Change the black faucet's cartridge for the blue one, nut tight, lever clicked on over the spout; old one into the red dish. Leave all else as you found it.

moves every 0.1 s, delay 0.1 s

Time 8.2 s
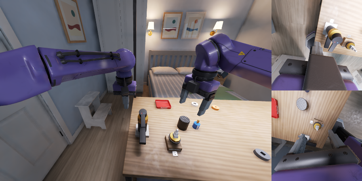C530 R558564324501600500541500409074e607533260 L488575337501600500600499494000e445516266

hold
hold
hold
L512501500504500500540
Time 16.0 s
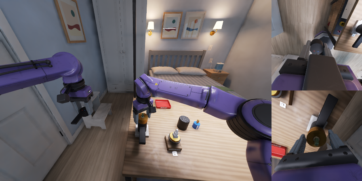C530 R510599341500600500415500447074e577545290 L442576329500600500600500494041e396529259

R501500500500500500460
R500500499500500500490
R500500499500496500490
R500500499500477500490
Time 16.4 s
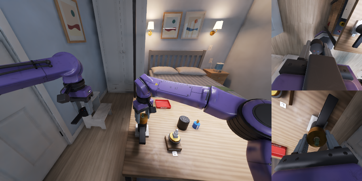C530 R510599341500600500415500447056e577545290 L442576329500600500600500494041e396529259

R500500499500455500500
R500500499500439500500
R500500499500432500500
R500500499500430500500
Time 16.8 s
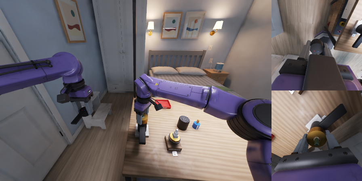C530 R510599341500600500450500413056e577545290 L442576329500600500600500494041e396529259

R500500500500429500500
R500500500500429500500
R500500500500429500500
R500500500500429500500
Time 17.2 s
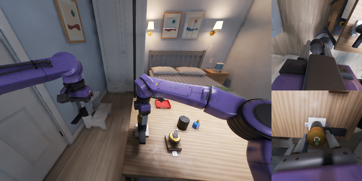C530 R510599341500600500529500404056e577545290 L442576329500600500600500494041e396529259

R500500500500429500500
R500500500500429500500
R500500500500429500500
R500500500500429500500
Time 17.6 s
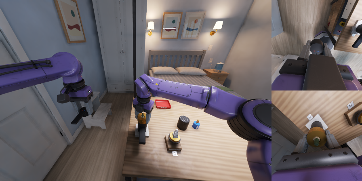C530 R510599341500600500590500456056e577545290 L442576329500600500600500494041e396529259

R500500500500429500500
R500500500500429500500
R500500500500429500500
R500500500500429500500
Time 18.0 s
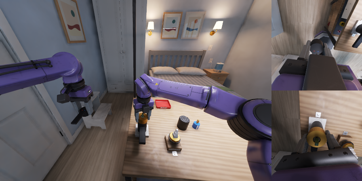C530 R510599341500600500594500535056e577545290 L442576329500600500600500494041e396529259

R500500500500429500500
R499500500500429500500
R499500500500429500500
R499500500500429500500
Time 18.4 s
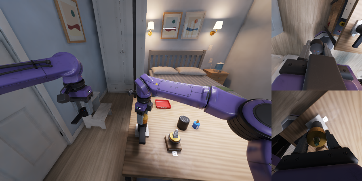C530 R510599341500600500538500592056e577545290 L442576329500600500600500494041e396529259

R499500500500429500500
R499500500500429500500
R499500500500429500500
R499500500500429500500
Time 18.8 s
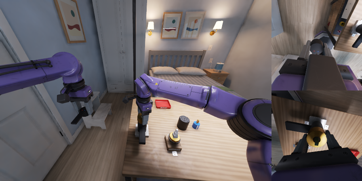C530 R510599341500600500459500591056e576545290 L442576329500600500600500494041e396529259

R499500500500429500500
R499500499500429500500
R499500499500433500500
R500500499500452500500
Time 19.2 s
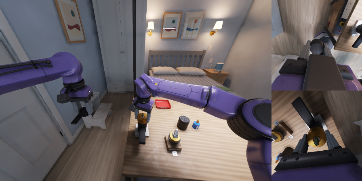C530 R510599341500600500406500533056e576545290 L442576329500600500600500494041e396529259

R500500499500473500500
hold
hold
hold
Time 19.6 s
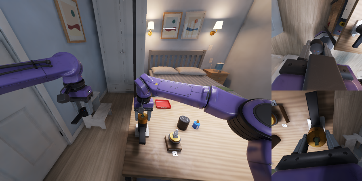C530 R510599341500600500400500500056e577545290 L442576329500600500600500494041e396529259

hold
R499500499500501500511
hold
R500500500
hold
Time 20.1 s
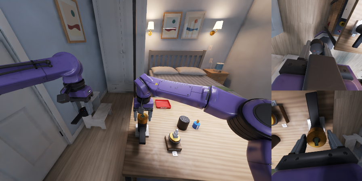C530 R510599341500600500400500501067e577545290 L442576329500600500600500494041e396529259

R501500500500512500500
R500500500500534500500
R500500500500555500500
R500500500500567500500
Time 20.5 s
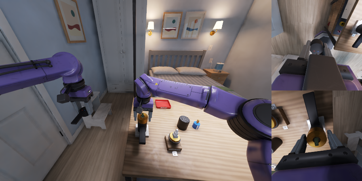C530 R510599341500600500401500514067e577545290 L442576329500600500600500494041e396529259

R500500500500571500500
R500500500500573500500
R500499500500573500500
R500499500500573500500
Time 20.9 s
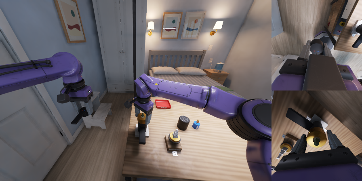C530 R510599341500600500440500580067e576545290 L442576329500600500600500494041e396529259

R500500500500572500500
R500500500500572500500e500498499
R500500500501572500500
R500500500501573500500
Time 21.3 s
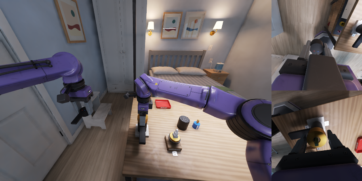C530 R510599341500600499519501598067e576545290 L442576329500600500600500494041e396529259

R500500499500573500500
R501500500500573500500
R501500500500573500500
R500500500500572500500
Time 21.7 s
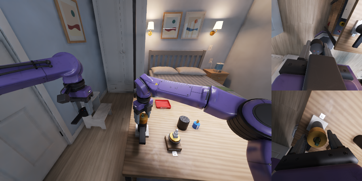C530 R510599341500600500586500551067e577545290 L442576329500600500600500494041e396529259

R500500500500572500500
R500500500500572500500
R500500500500573500500
R500499500500573500500
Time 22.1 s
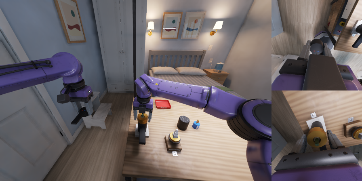C530 R510599341500600500596500471067e577545290 L442576329500600500600500494041e396529259

R500499499500573500500
R500499499500572500500
R500500500500560500500
R500500500500538500500
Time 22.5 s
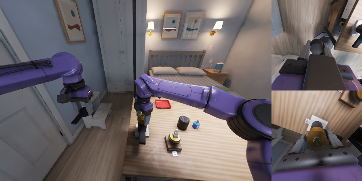C530 R510599341500600500542500409067e577545290 L442576329500600500600500494041e396529259

hold
hold
R500500500500501500460
R500500500500500500460
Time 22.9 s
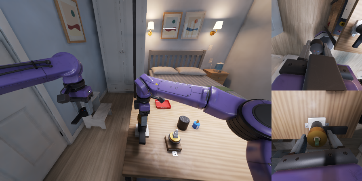C530 R510599341500600500510500401067e577546290 L442576329500600500600500494041e396529259

R500500500500500500460
R500500500500500500490
R500500500500487500490
R500500500500465500490
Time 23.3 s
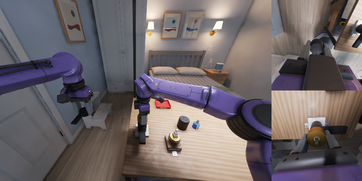C530 R510599341500600500510500400056e577546290 L442576329500600500600500494041e396529259

R500500500500444500500
R500500500500433500500
R500500500500429500500
R500500501500428500500
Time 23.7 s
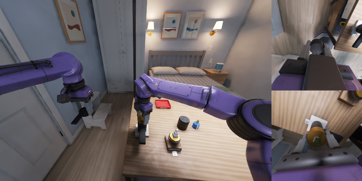C530 R510599341500600500557500418056e577545290 L442576329500600500600500494041e396529259

R500500501500427500500
R500500501500427500500
R500500501500427500500
R500500501500427500500
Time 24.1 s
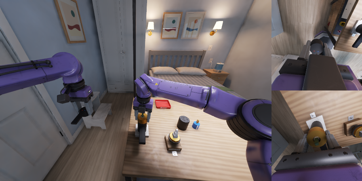C530 R510599341500600500599500487056e577545290 L442576329500600501600500494041e396529259

R500500501500428500500
R500500501500428500500
R500500501500427500500
R499500501500427500500
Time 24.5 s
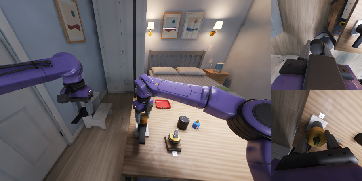C530 R510599341500600500576500565056e577545290 L442576329500600500600500494041e396529259

R499500501500427500500
R499500501500427500500
R499500500500427500500
R499500500500427500500
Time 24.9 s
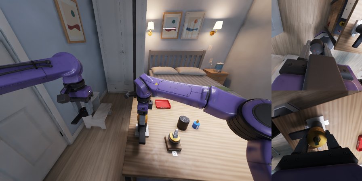C530 R510599341500600500503500600056e576545290 L442576329500600500600500494041e396529259

R499500500500427500500
R499500500500427500500
R499500500499427500500
R499500500499428500500
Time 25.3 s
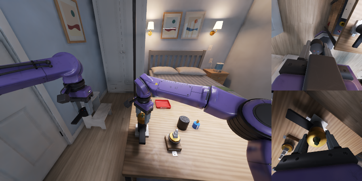C530 R510599341500600500427500569056e576545290 L442576329500600500600500494041e396529259

R499500500500440500500
R500500500500462500500
hold
hold
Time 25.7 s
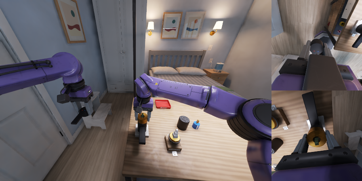C530 R510599341500600500400500505056e577545290 L442576329500600500600500494041e396529259

hold
hold
R500500500500500500511
hold
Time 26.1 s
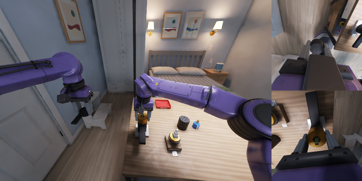C530 R510599341500600500400500501056e577545290 L442576329500600500600500494041e396529259

hold
hold
R500500499500504500500
R500500499500523500500
R500500500500545500500
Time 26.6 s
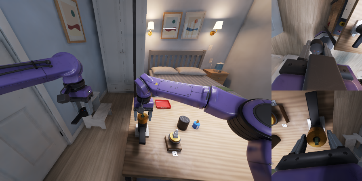C530 R510599341500600500400500502067e577545290 L442576329500600500600500494041e396529259

R500500500500562500500
R500500500500570500500
R500500500500572500500
R500499500500573500500
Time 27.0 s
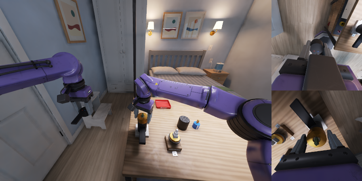C530 R510599341500600500418500558067e577545290 L442576329500600500600500494041e396529259

R500499500500572500500
R500500500500572500500e499498499
R500500500500572500500
R500500500500573500500
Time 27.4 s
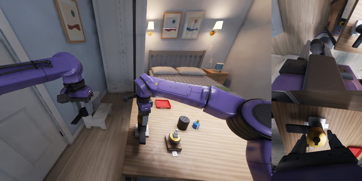C530 R510599341500600500488500599067e576545290 L442576329500600500600500494041e396529259

R500500500500573500500
R500500500501573500500
R500500500501573500500
R500500500500572500500
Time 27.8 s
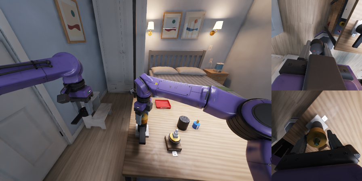C530 R510599341500600500566500575067e576545290 L442576329500600500600500494041e396529259

R500500499500572500500
R501500499500572500500
R501500500500573500500
R500499500500573500500
